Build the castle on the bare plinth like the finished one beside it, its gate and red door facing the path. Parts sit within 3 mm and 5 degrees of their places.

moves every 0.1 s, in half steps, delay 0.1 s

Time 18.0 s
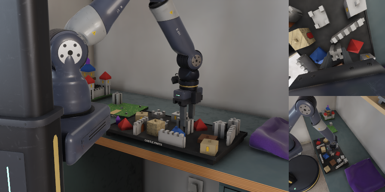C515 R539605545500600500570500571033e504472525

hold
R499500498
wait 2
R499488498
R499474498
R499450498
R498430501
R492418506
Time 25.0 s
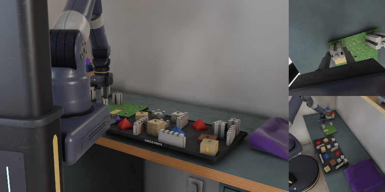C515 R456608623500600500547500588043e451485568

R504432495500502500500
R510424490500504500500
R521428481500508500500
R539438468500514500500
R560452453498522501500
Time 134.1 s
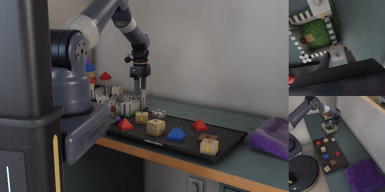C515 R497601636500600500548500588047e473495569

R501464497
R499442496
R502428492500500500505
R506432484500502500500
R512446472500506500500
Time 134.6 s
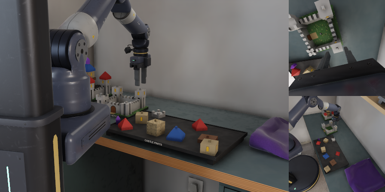C515 R497588635500600500548500588051e472488565

R518464456500510500500
R524480440500512500500
R531498422498516501500
R538514408498520501500
R542524403500522500500
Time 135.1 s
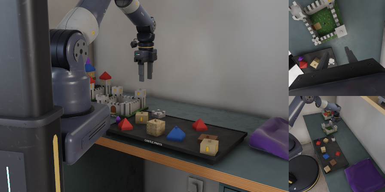C515 R504582619500600500558500582052e474477556

R541530401500522500500
R539542405500520500500
R536552414500518500500
R526558436498514501500
R516558460498510501500
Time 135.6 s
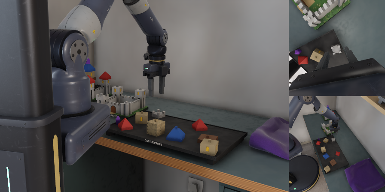C515 R514593595500600500572500569052e482472547

R510552479
R504542488
R499524496
R499508498
hold
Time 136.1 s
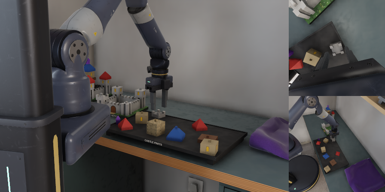C515 R516604591499600500574501567052e487477550

hold
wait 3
R499506498
R499514498
R500522500
R500526500
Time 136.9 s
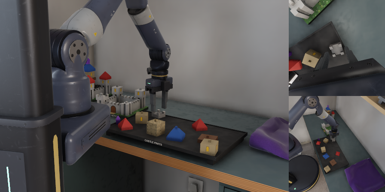C515 R516606591499600500574501567052e487478550

R499526498
R499520498
R499510498
hold
hold
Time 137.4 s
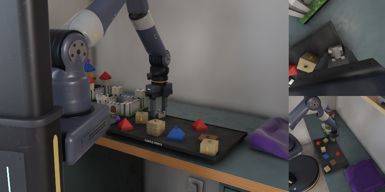C515 R516612591499600500574501567052e489482553

R499498498502502499460
R499498498502502499460
R500500500500500500460
R500500500500498500460
hold
R499500498500500500500
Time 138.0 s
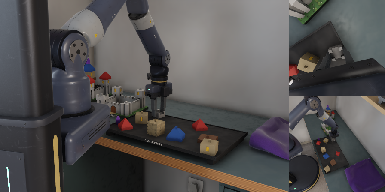C515 R516612591500600500574500567039e489482553

hold
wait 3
R499488498
R499474498
R497450499
R490434502500498500500
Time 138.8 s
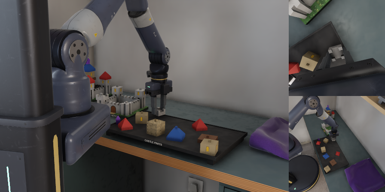C515 R516608591500600500574500567039e488480552

R476428512500492500500
R459436521500488500500
R436450530500482500500
R416466541500476500500
R407482548500472500500
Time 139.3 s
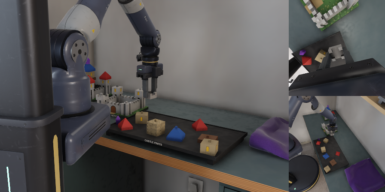C515 R505592597500600500566500575039e479470548

R408496547500474500500
R420508539501478502500
R436518530501482502500
R462518519500488500500
R483514507500494500500
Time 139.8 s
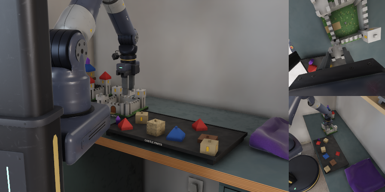C515 R483593607500600500549500587039e466470554

R496510501
R499508498
R500504500
hold
hold
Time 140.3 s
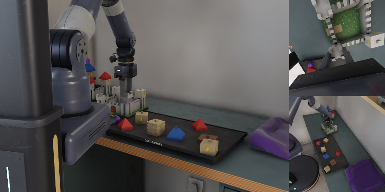C515 R482596608500600500548500588039e466472556

R501498497
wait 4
R502512499
R502524499500498500500
R502526499
R501520497
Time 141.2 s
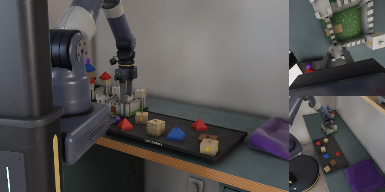C515 R483599608500600500547500588039e466474557

R501514497
R499510498
R499506498
hold
R501500497
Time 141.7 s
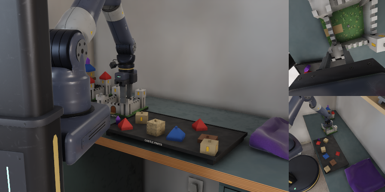C515 R483602608500600500547500588039e467476559

hold
R501500497500500500510
hold
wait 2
R500496500
R499482498
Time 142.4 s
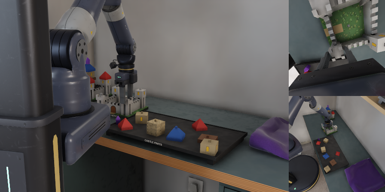C515 R483602608500600500547500588049e467476559

R501464497
R502442496
R505424494500502500507
R515426487500506500500
R529438475500510500500
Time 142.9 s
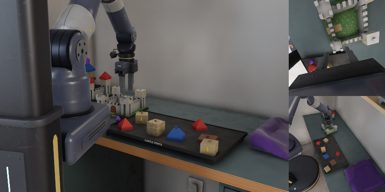C515 R483589608500600500548500588056e465470553

R550456460500518500500
R566470447500524500500
R579488438500526500500
R585502434500528500500
R589508431500530500500
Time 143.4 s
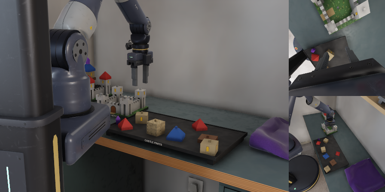C515 R500581595500600500564500577056e471462543

R588510430500532500500
R587510432500530500500
R587510432500530500500
R587510432499530498500
R586510431499530498500
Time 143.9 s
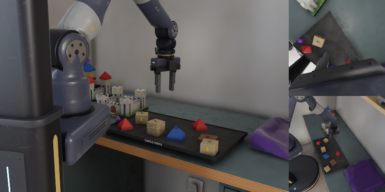C515 R523584577499600501583500555056e484463535

R586512431500532500500
R584514435500530500500
R580526437499528498500
R572540443499524498500
R552548459500518500500
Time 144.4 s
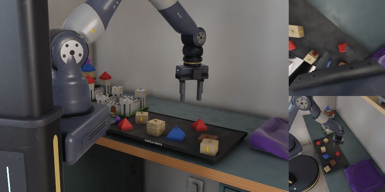C515 R546589560499600500595501530056e497467528

R530548477500512500500
R514544488
R505536494
R502520499
hold
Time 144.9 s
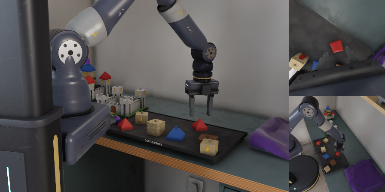C515 R552601555499600500597501523056e506476527

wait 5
R497498499
hold
R498500501
hold
hold
R499498498
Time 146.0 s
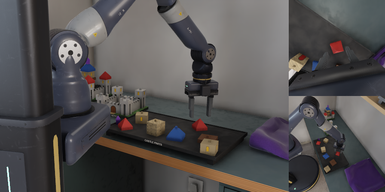C515 R552601555499600500597501523056e507476528

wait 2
R499514498
R499530498500502500500
R499536498
R499534498
R499524498
R499514498
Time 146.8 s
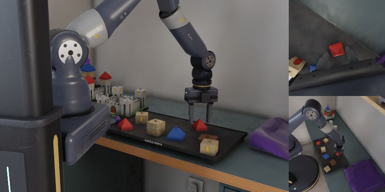C515 R552608555499600500597501523056e510481529

R500512500
R500514500
R499510498
hold
hold
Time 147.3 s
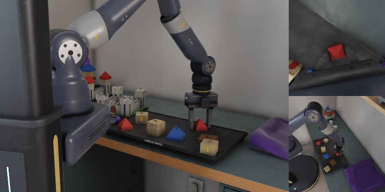C515 R552612555499600500597501523056e511484530

R498498501500500500460
R498498501500500500460
R499500498500500500460
R499500498500500500460
R499500498500500500490
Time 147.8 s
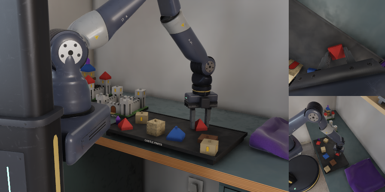C515 R552612555499600500597501523043e511484530

R499500498500500500490
R499500498500500500490
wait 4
R500488500
R498474501
R497454502
R492436506500502500500
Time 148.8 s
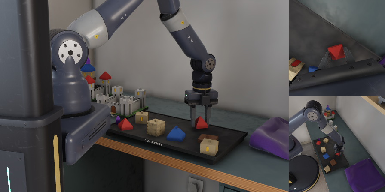C515 R552609555499600500597501523043e510482530

R481428518500504500500
R468432534500508500500
R453446552500512500500
R442462567500514500500
R433474576500516500500
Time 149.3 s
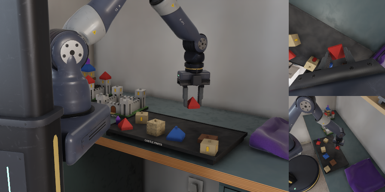C515 R544592564500600500599500516043e500471530

R433482578500516500500
R431488579501516502500
R433490578501518502500
R433490578500518500500
R430488578500516500500
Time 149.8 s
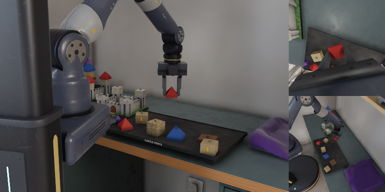C515 R526588586500600499600500499043e489469539

R431488577503516501500
R433488578503518501500
R433488578501518502500
R431488577500516500500
R431488577500516500500
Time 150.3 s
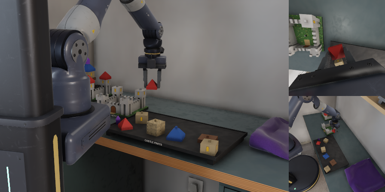C515 R508586607500600500599500484043e478471549

R431490577501518502500
R434488577501518502500
R433488578500516500500
R433488578502516499500
R431490577503518501500
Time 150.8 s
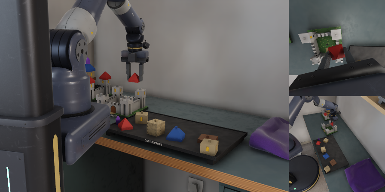C515 R489583628500600499595500468043e468478559

R433492576501518502500
R435498574500516500500
R444510563500512500500
R457520547503510501500
R476522529503508501500
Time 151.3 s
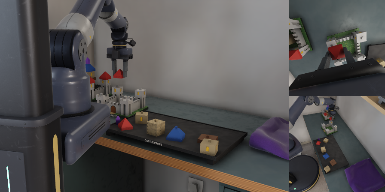C515 R472584647500600499589499455043e459491570

R487520514
R496518505
R500514500
hold
R501500497
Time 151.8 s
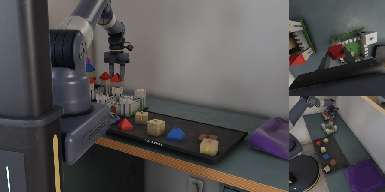C515 R470589651500600500588500453043e458497573

hold
hold
hold
hold
R503498498
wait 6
R501510497
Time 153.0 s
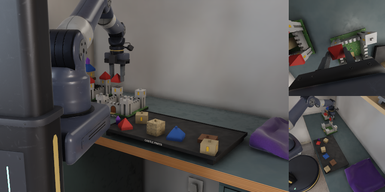C515 R470589651500600500588500453043e458497573

R501522497
R501524497
R501518497
R501514497
R501510497
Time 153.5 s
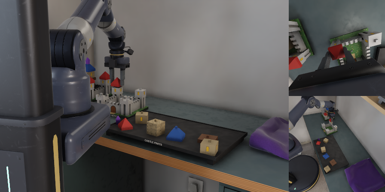C515 R470594650500600500588500453043e458499574

R501504497
hold
hold
R500500500498500501510
hold
R501500497
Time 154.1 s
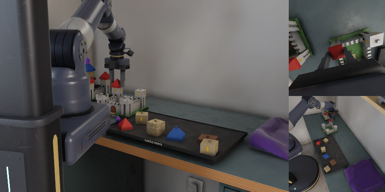C515 R470595650500600499588500453049e458501575

hold
R501488497
R502474499
R501452497
R501432494
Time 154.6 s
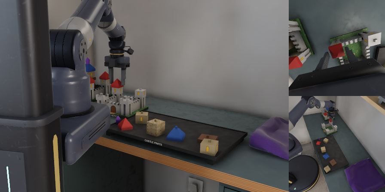C515 R470592650500600499588500453053e458499574

R503428486500498500503
R505434475500494500500
R506448457500490500500
R509464435500484500500
R512482416500478500500
